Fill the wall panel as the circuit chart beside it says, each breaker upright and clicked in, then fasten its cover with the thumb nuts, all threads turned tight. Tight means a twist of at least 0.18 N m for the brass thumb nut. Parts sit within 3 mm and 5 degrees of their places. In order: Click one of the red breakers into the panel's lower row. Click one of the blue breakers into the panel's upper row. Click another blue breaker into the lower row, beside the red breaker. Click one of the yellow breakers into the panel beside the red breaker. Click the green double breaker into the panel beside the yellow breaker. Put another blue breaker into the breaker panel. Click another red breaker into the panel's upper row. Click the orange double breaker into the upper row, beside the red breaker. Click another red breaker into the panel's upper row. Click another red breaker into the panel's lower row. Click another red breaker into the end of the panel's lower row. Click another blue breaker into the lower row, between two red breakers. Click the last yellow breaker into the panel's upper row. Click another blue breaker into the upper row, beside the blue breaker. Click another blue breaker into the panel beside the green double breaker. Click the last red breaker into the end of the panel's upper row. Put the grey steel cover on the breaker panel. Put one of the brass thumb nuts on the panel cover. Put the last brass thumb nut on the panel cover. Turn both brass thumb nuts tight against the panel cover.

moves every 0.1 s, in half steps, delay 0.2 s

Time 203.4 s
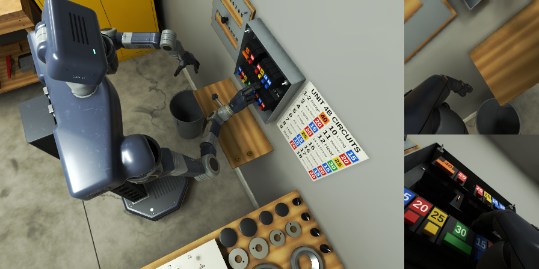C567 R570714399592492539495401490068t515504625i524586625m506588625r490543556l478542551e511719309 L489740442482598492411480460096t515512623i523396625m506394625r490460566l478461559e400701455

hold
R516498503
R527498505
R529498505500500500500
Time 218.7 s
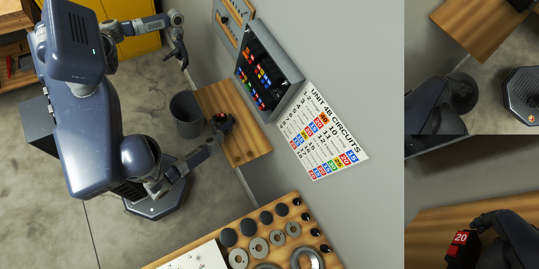C567 R536774392478559578596501527092t515493624i524600625m506600625r490541565l478540558e462738294 L472747461444575464419441502096t515512623i523396625m506394625r490460566l478461559e405694460

R496494501474500492500l500500501
R497492503470500492500
R499492503468500492500
R499494503467500490500e549496500
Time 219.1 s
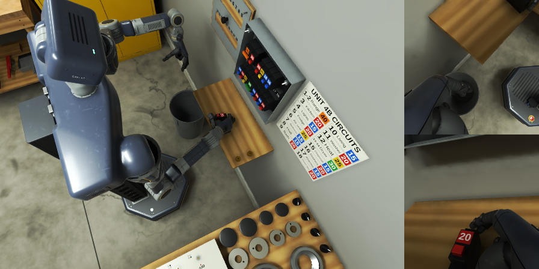C567 R535774392481572567596501527092t515493624i524600625m506600625r490540566l479540559e464738294 L472747461444575464419441502096t515512623i523396625m506394625r490460566l478461559e405694460

R497494503467500490500
R498494501465502491500
R497492503467500490500
R498494505467500490500
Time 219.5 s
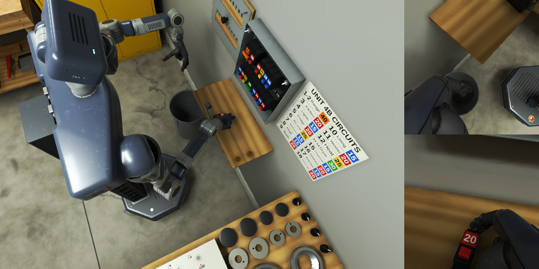C567 R535773393487588546596501526092t515493624i524600625m506600625r490540566l478540559e473737295 L472747461444575464419441502096t515512623i523396625m506394625r490460566l478461559e405694460

R495496504467500490500
R495496504467500490500
R497496503468500492500
R497494503470500492500
